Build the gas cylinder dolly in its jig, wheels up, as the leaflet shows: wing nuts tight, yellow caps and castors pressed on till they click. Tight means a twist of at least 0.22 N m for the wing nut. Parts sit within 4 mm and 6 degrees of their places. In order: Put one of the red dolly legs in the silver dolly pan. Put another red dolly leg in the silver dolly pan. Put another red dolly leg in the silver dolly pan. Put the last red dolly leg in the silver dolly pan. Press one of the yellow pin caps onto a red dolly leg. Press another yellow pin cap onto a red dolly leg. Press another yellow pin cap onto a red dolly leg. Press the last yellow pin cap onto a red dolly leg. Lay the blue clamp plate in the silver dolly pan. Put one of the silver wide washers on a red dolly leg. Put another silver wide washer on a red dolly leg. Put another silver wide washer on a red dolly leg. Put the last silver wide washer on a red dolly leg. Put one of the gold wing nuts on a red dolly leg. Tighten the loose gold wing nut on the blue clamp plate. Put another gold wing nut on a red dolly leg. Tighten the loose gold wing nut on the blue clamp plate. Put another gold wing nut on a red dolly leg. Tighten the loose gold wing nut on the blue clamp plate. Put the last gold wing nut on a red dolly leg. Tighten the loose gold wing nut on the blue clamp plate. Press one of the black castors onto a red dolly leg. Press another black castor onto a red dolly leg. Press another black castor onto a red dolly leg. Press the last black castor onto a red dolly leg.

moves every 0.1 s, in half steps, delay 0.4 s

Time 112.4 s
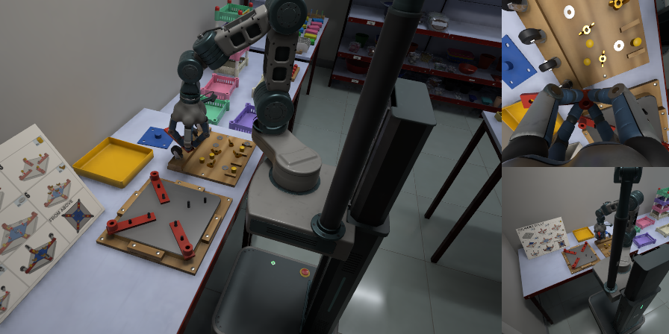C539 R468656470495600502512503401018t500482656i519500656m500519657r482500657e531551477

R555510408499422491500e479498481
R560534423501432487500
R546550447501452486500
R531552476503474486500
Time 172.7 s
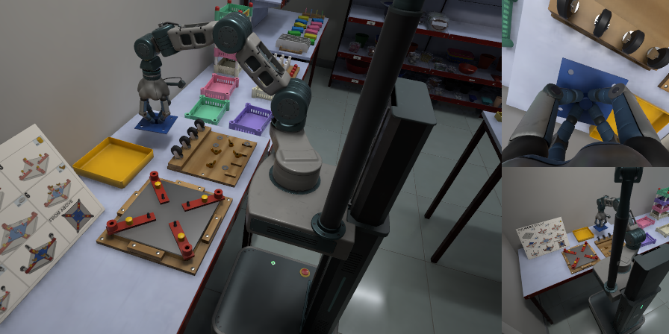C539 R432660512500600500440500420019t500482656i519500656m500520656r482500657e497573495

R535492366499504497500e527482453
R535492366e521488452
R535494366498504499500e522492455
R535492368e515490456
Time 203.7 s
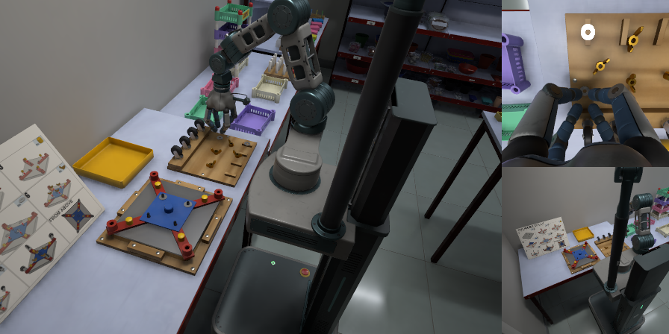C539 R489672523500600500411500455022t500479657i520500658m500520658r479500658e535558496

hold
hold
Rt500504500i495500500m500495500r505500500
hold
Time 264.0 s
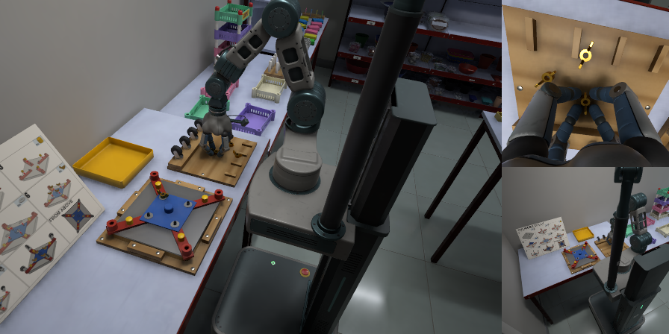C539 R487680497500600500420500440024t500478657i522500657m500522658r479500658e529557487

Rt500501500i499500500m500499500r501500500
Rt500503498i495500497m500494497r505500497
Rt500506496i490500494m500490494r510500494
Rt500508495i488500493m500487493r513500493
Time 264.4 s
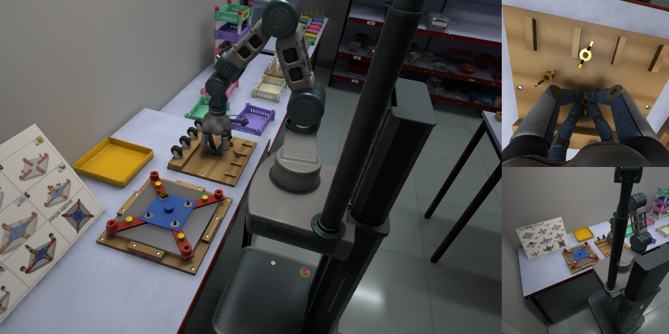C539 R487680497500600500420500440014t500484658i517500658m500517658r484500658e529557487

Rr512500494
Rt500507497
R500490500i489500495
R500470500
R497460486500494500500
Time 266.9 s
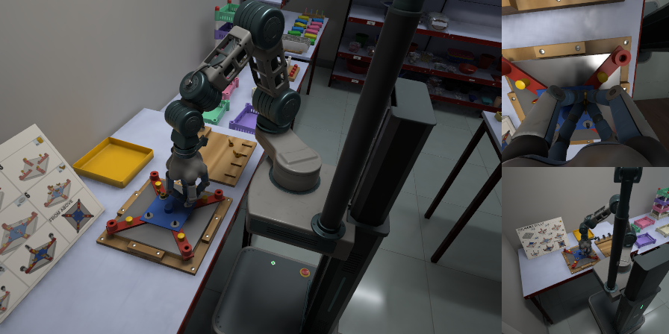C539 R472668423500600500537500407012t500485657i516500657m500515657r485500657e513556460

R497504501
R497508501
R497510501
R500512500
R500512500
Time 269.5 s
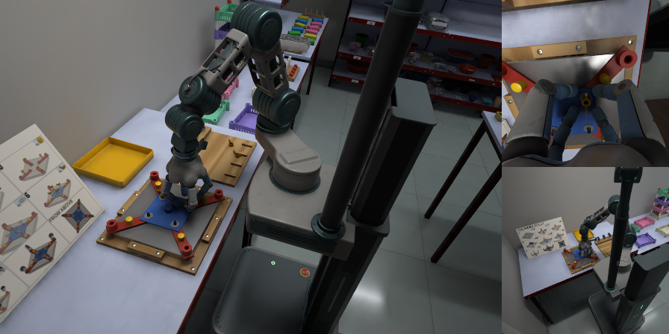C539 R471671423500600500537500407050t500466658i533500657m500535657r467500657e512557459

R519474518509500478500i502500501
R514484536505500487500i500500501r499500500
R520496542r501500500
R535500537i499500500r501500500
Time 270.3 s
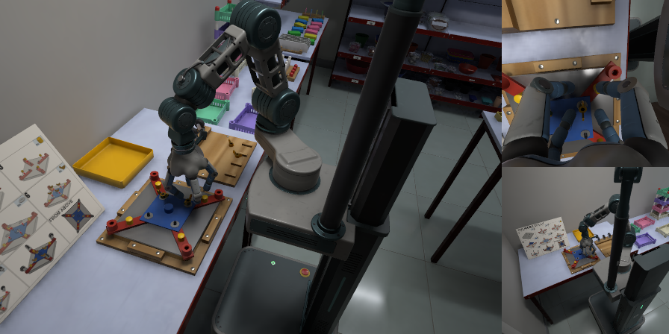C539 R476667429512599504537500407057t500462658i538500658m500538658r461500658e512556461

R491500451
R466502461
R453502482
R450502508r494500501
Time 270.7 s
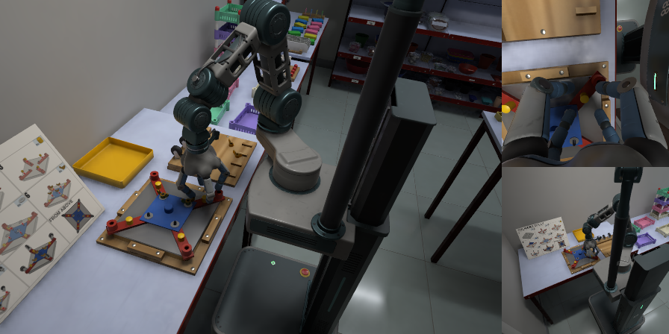C539 R484667429511599505537500407057t500462658i538500658m500538658r460500658e517554463

R462502530
R481502548500500500500r492500502
R508502550r493500502
R531500540r496500501
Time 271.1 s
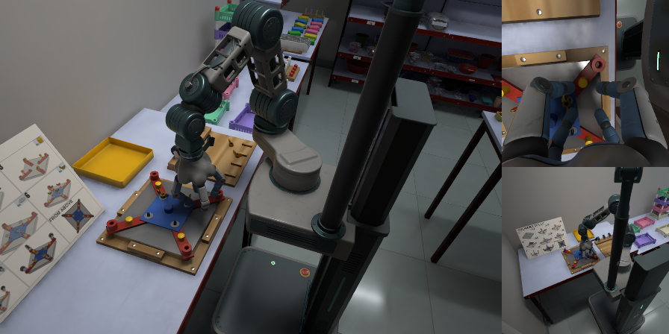C539 R480667421512599505537500407057t500462658i538500658m500538658r468500656e511556458

R545500517
R549500491r503500499
R538500470r505500499
R521500452r507500499
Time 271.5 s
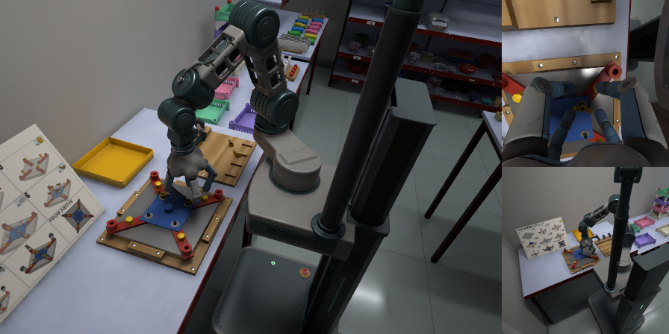C539 R475667429512599504538500407057t500462658i538500658m500538658r459500658e511556461

R494500448r508500499
R471502454r507500499
R456502476e471516480
R449502504
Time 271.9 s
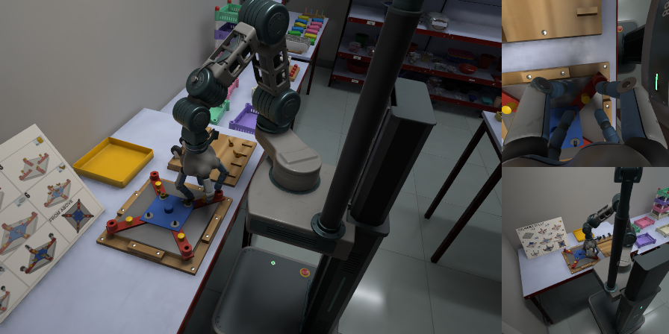C539 R484667429511599505537500407057t500462658i538500658m500538658r456500658e516554463

R459500527r493500502
R476500544r491500502
R499500547r488500503
R520502547r484500504
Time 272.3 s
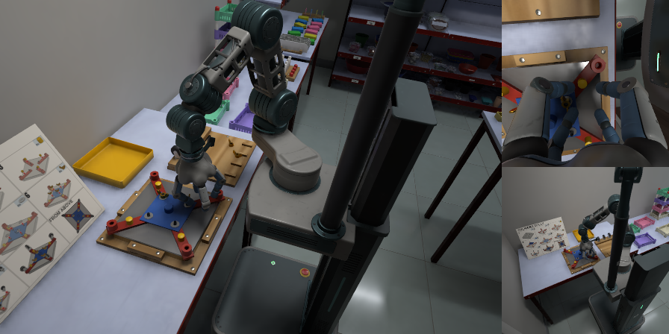C539 R480667422512599505537500407057t500462658i538500658m500538658r469500656e511556458

R534504535r483500504
R544506513r487500503
R541510488
R525510465
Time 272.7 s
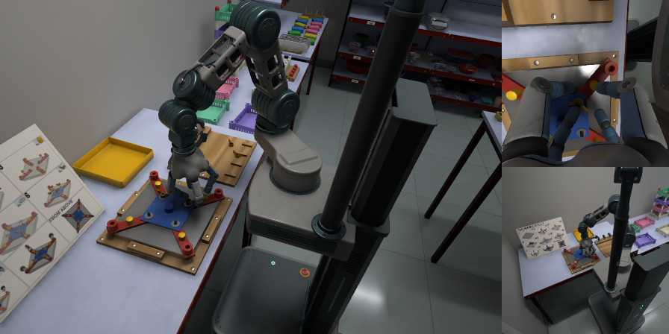C539 R477667427512599504540499408057t500462658i538500658m500538658r472500654e511556460

R501506453r506500501
R476506456r506500501
R456504474r503500501
R448502501
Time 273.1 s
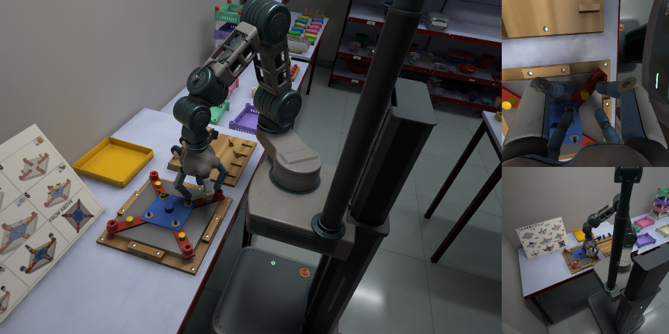C539 R483667429510599504538500408057t500462658i538500658m500538658r451500659e517554463

R457500526
R478500545r498500500
R503500548
R526500543
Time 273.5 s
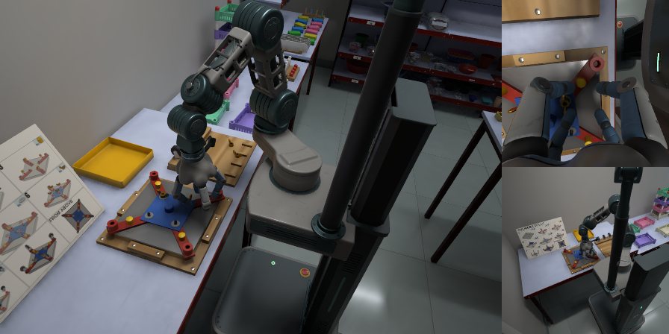C539 R480667422512599505537500407057t500462658i538500658m500538658r463500658e511556458

R543502523r502500499
R549500500
R542500476r505500498
R526500456r507500498e503506482
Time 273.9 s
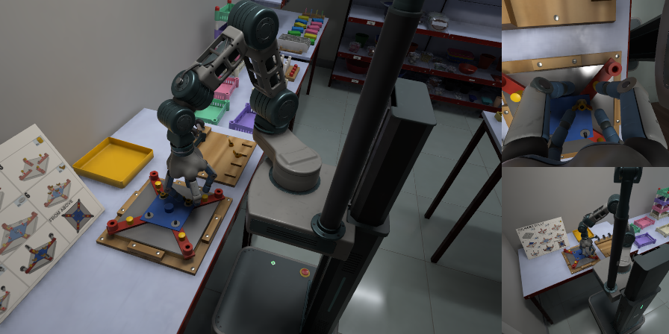C539 R475668428512599504538500407057t500462658i538500658m500538658r459500659e510556460

R501500447r507500498
R478500451r507500499
R459502469
R448502495r497500501
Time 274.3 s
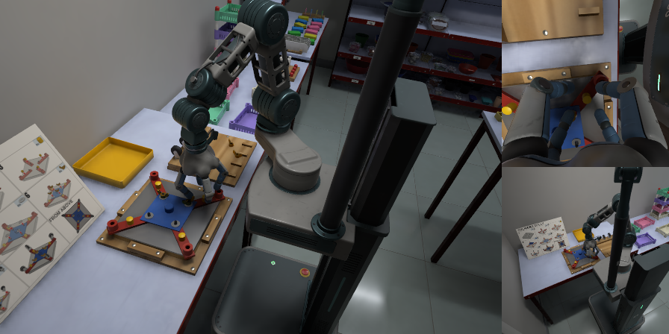C539 R483668430512599505537500407057t500462658i538500658m500538658r457500658e516554463

R455502521r492500502
R471502540r490500503
R493502545500508500500r487500504
R518502541500522500500r484500505
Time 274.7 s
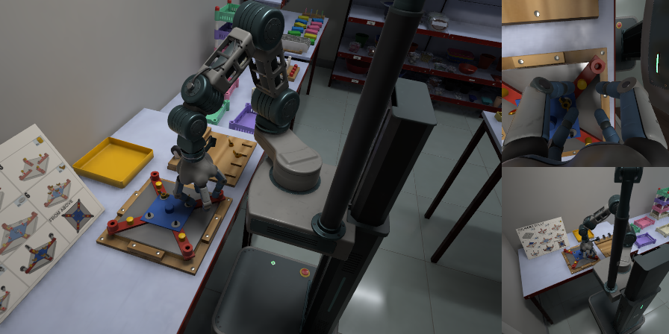C539 R481668422512599505537500407057t500462658i538500658m500538658r471500655e512557458

R533502530502534501500r482500505
R544506515504540500500r484500504
R528510511505542498500r489500503
R493512519506542496500
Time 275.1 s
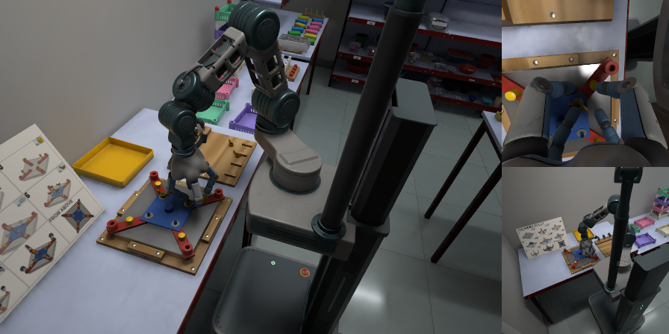C539 R476668426513599504538499407057t500462658i538500658m500538658r473500654e510557460

R469514520505542498500r499500501
R458516507505542504500r500500501
R460520482502538511500
R461518463502536516500r505500499
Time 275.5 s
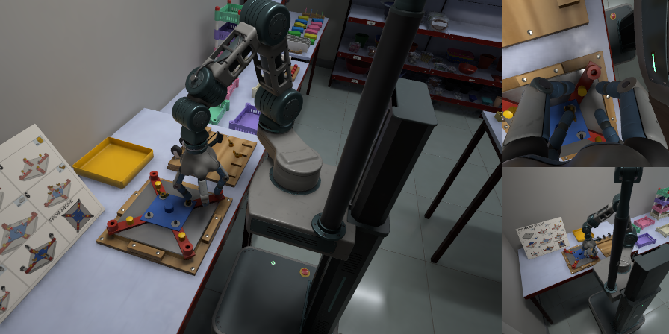C539 R483666427511599500517498402057t500462658i538500658m500538658r455500658e517555463

R469516469503528514500r506500499
R484510485
R496502494500504504500
hold
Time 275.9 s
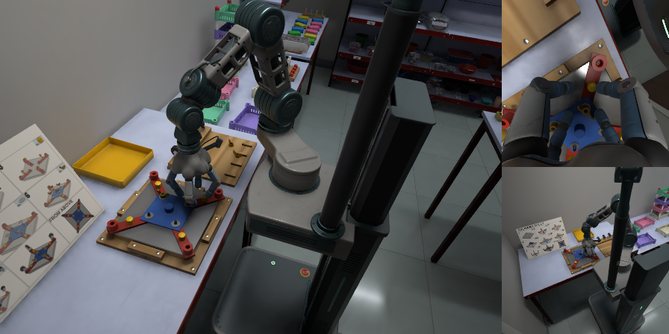C539 R476669427507600499490500400057t500462658i538500658m500538658r455500659e513556462

hold
R499500502t500506500i494500500m500494500r507500500
hold
Rt500506500i494500500m500494500r507500500
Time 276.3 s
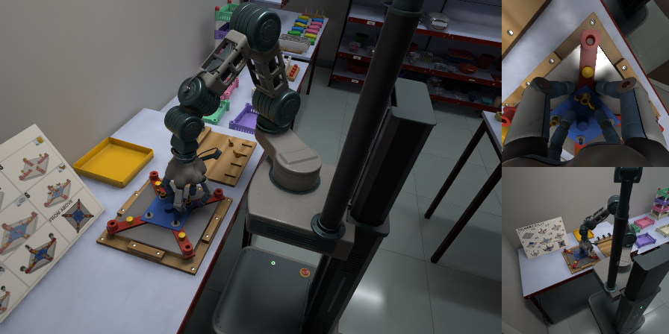C539 R471672423500600500478500402057t500462658i538500658m500538658r461500658e511557458

Rt500506500i494500500m500494500r507500500
Rt500506500i494500500m500494500r507500500
Rt500506500i494500500m500494500r507500500
R500500500t500500499i494500500m500494500r507500500
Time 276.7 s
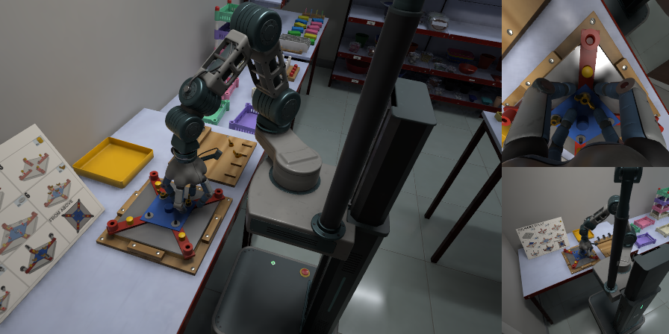C539 R471671423500600500478500402049t500466658i534500658m500534658r465500658e511557458

Ri494500500m500494500r507500499
Ri494500499m500499499r507500499
Ri494500499m500500499r506500499
Ri495500500r505500500
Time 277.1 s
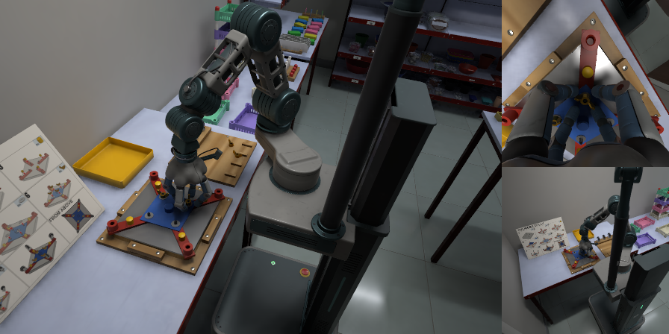C539 R471672423500600500478500402038t500471658i527500658m500527658r473500658e511557458

Ri496500500r505500500
Ri496500500r505500500
Ri495500500r505500500
Rt500503499i496500498m500495498r504500498
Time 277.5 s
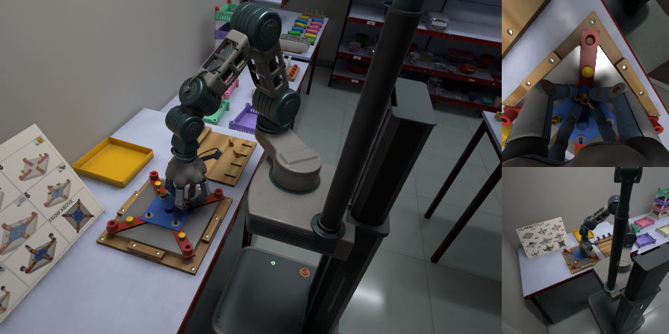C539 R471672423500600500478500402038t500469657i521500657m500526658r481500657e511557458

Rt500508497i488500493m500487494r512500493
Rt500514494i480500488m500479490r520500487
Rt500515494i478500487m500478489r522500487
R502498501500508500500t500514494m500480490r521500487
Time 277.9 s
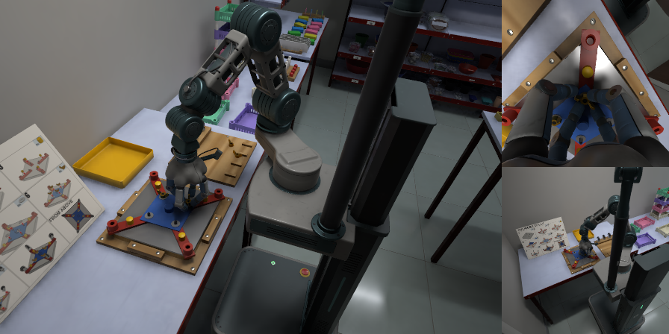C539 R471671423500600500478500402038t500470657i517500658m500526658r485500658e511557458

R501498503501542498500t500509496m500488494e507506503
R501498503501580498500m500492496
R501498503500602500500t500503499i478500487r522500487
R502500501500606500500t500501500m500494497
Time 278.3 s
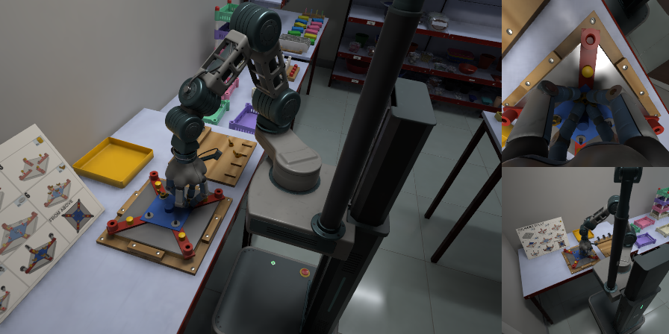C539 R471672423500600500478500403016t500478654i516500657m500513652r487500657e511557458

R502500501500606500500m500495497r522500486
R503500499500606500500i478500486r521500487
R503500499498606499500
R503500499498606499500e508508501
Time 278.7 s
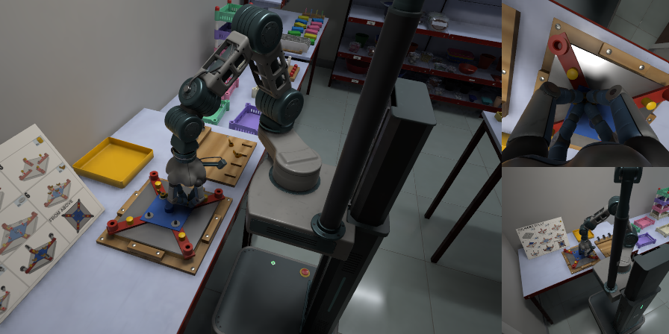C539 R471672423500600500429500429009t500482653i516500657m500510651r487500657e512558458

R503500497498606499500
R503500497500606500500i478500487
R501500496500606500500m500495498
R501498496500606500500
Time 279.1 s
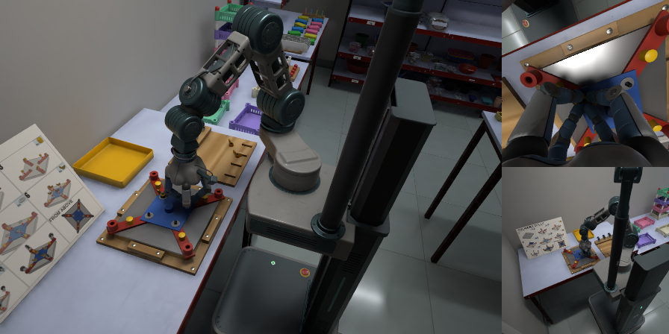C539 R471672424500600500400500497010t500482653i516500656m500510651r486500657e513559459

R500498496498606499500m500496498
R500500496498606499500r522501486e509510499
R500500496499606502500r522501486e505504498
R500500496499600502500i478501487
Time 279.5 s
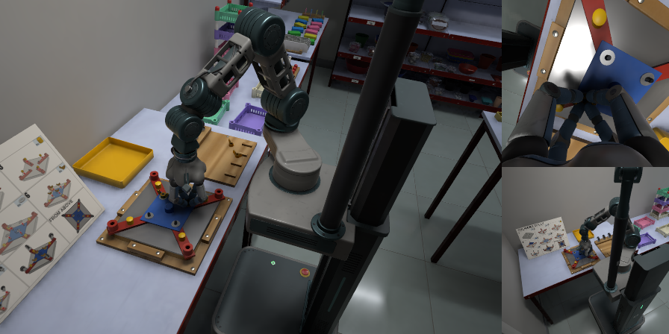C539 R471672424500600500426500567010t500482653i515500656m500510651r486500657e514560459

R497500497500578500500i478501487r523501485
R497498497500552500500i477501486r522501486
R497500497500526500500i477501486r522501486
R497500497499510502500i478501487
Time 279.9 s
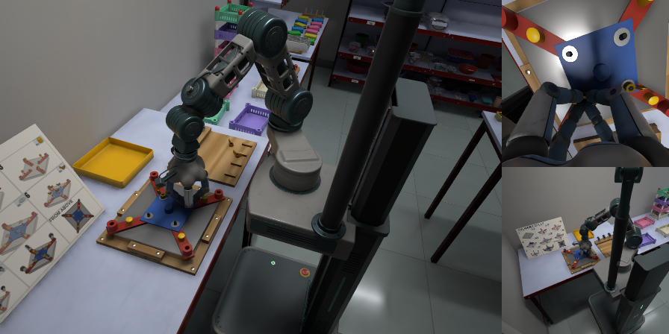C539 R472672423500600500491500600010t500482653i516500657m500510651r487500657e515561458

Ri478501487r522501486
Ri478501486r522501486
Ri477501486r522501486
R497498497500520500500t500500501i477501486r522501486
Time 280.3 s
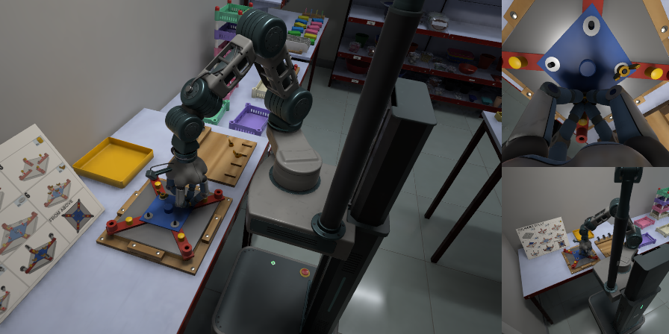C539 R472672423501600500524499597010t500482653i516500657m500510651r487500657e515561458

R496498499500558500500i477501486r522501486
R496500499500574500500i477501486r522501486
R496500499499562502500t500501499i477501486r522501486
R496500499499538502500i477501486r522501486
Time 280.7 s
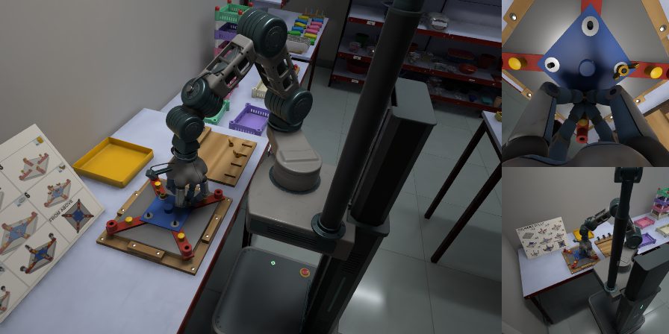C539 R472672423500600500526500597010t500482653i516500657m500510651r487500657e515561458

Ri477501486r522501486
Ri478501486r522501486
Ri478501486r522501486
Ri477501486m500497498r522501486
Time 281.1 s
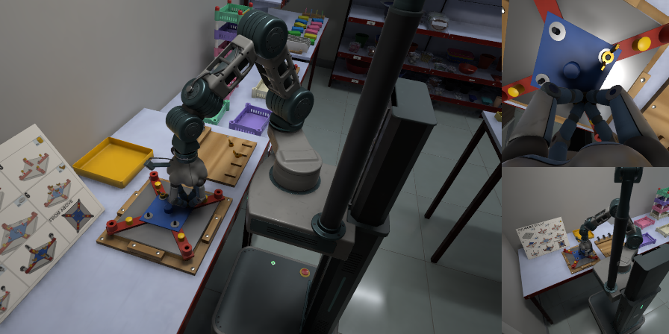C539 R472672423500600500564500577010t500481654i516500657m500510651r487500657e515561458

R500500500500500500500i478501486r522501485
Ri478501486r522501485
Ri478501486r522501485
Rt500501500i478501486r522501486
Rt500501500i481501489m500498499r519501489
R498500499500492500500t500501500i492501496m500499500r508501496
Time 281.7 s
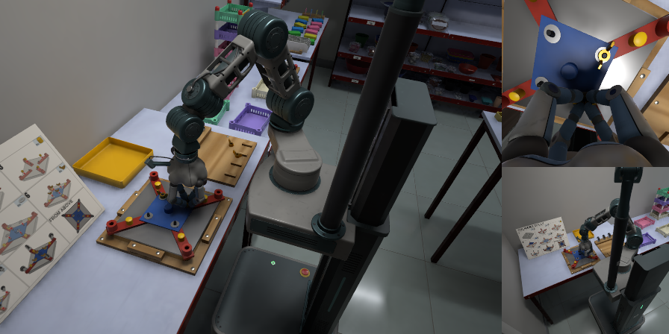C539 R472672423500600500567500574010t500481653i516500657m500510651r487500656e516561458

R496498500499482502500t500499500i501500500m500501500r499500500
R494498500499482502500
hold
R496482500
R497460501500498500500t500502499
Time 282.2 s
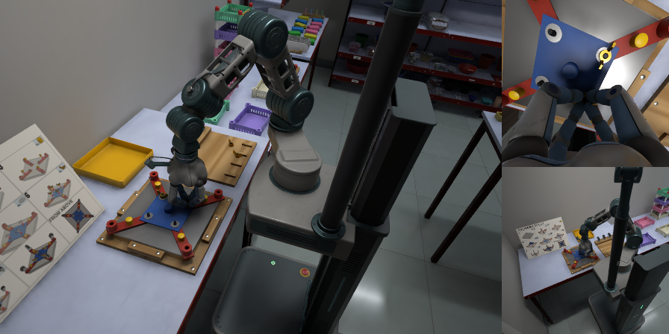C539 R472672423500600500564500577011t500481654i516500657m500511651r486500656e516561458

R497460501500486500500t500504500
R500476500500468500500t500501501i506500500m500503501r494500500
R501490498500444500500t500497503m500508504r491500501
R500496500500426500500t500494503i506500501m500510505
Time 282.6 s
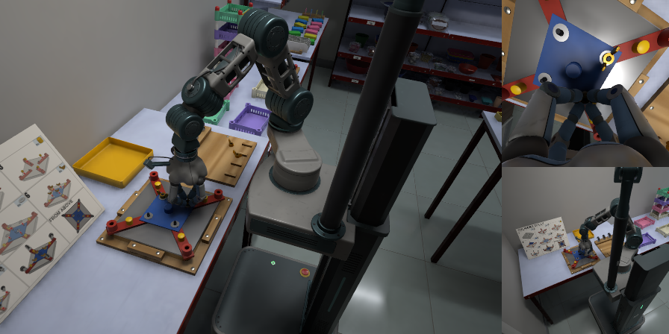C539 R472669423500600500559500580013t500480653i517500657m500513652r485500656e516560459

R500500500501418498500m500509505
R500500500500416500500t500496502m500506503r497500501
R500500500500414500500i501500500
R500500500500414500500i501500500m500502501r499500500
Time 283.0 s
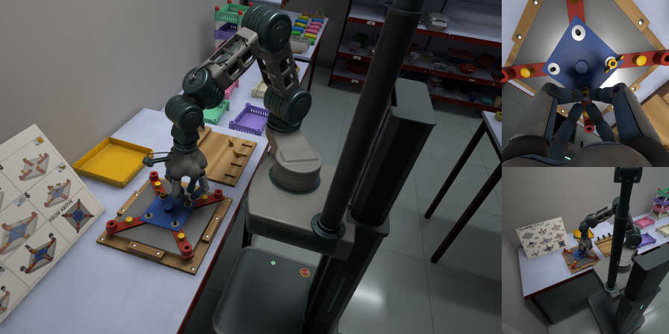C539 R472664423499600500534500594016t500481655i522500657m500516653r480500657e518558461

R500500500500414500500
R500500500500414500500
R502500501500414500500m500501500e502502501
R500500500500414500500
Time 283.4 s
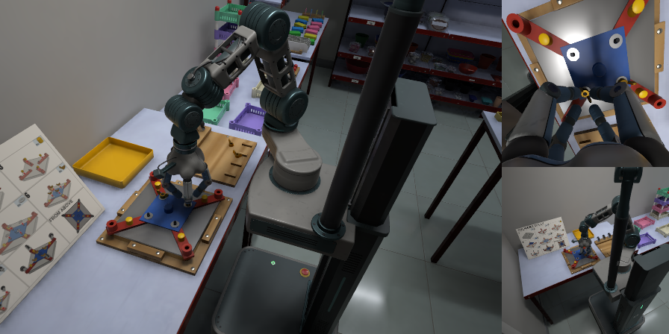C539 R472665423500600500474500597028t500476657i524500657m500523657r476500658e517557461

R500500500500412500500
R500500500500412500500
R500500500500414500500
R500500500500414500500
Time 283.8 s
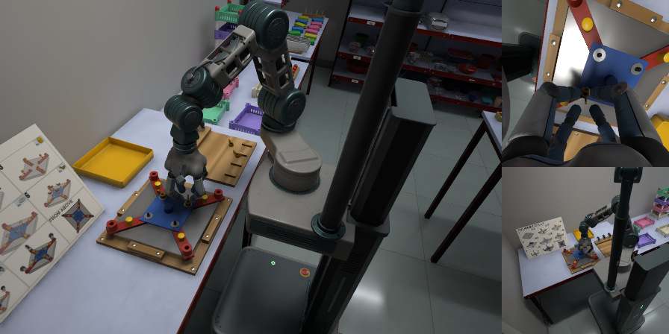C539 R472665423500600500423500564029t500476658i524500657m500524657r476500657e516557461

R500500500500414500500
R498500499500414500500
R500500500500414500500
R500500500500414500500
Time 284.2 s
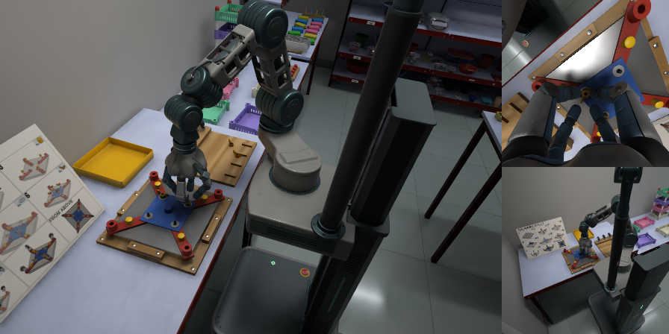C539 R472665423500600500400500507030t500476658i524500657m500524657r476500657e515556461

R500500500499414502500
R500500500499414502500
R500500500500414500500
R500500500502414501500
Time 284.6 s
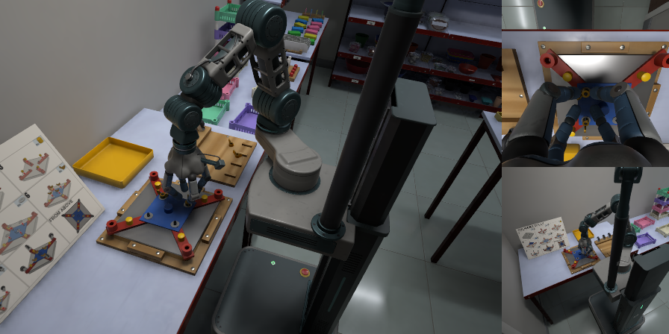C539 R472665423501600500415500448030t500476658i524500657m500524657r476500657e514556461

R500500500502414501500
R502500501500414500500
R500500500500414500500e504502500
R500500500500414500500
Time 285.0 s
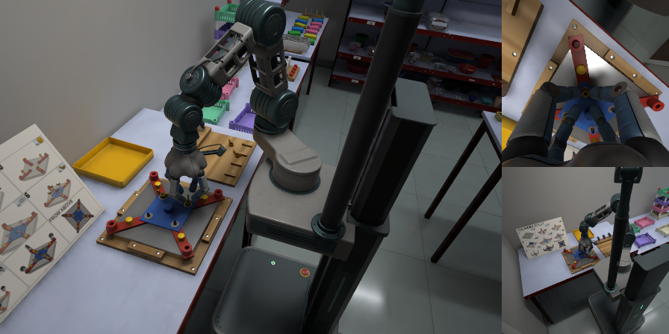C539 R471665423500600499461500408030t500476658i524500657m500524657r476500657e514555461

R502498501500414500500
R498500499500416500500
R498506499499430502500
R502512501499448502500
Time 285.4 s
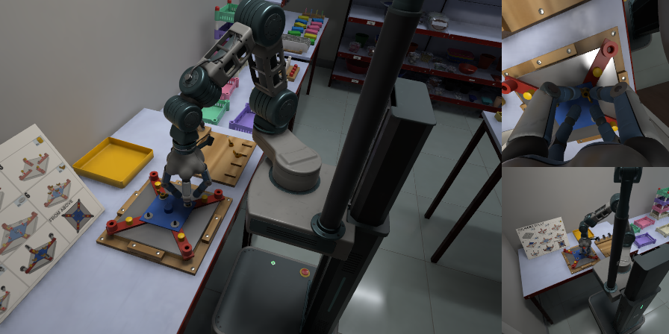C539 R471665423500600500522500402030t500476658i524500657m500524657r476500657e514555461

R502526501500470500500
R500540500
R498534499500498500500
hold
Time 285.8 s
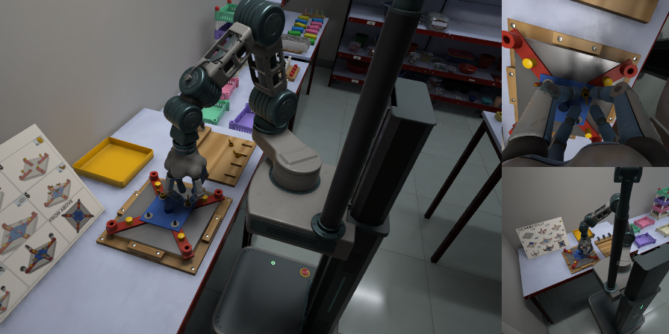C539 R472665423500600500569500428030t500476658i524500657m500524657r476500657e513554461

hold
hold
hold
Rt500505500i495500500m500495500r505500500
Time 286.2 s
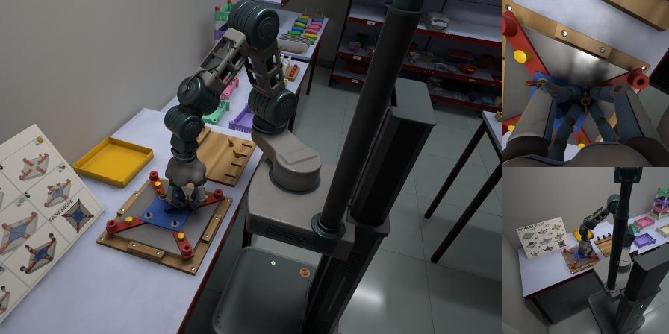C539 R471672423500600500575500434030t500476658i524500657m500524657r476500657e510556458

hold
Rt500505500i495500500m500495500
Rt500505500i495500500m500495500r505500500
Rt500505500i495500500m500495500r505500500
Rt500505500i495500500m500495500r505500500
Rt500505500i495500500m500499500r505500500
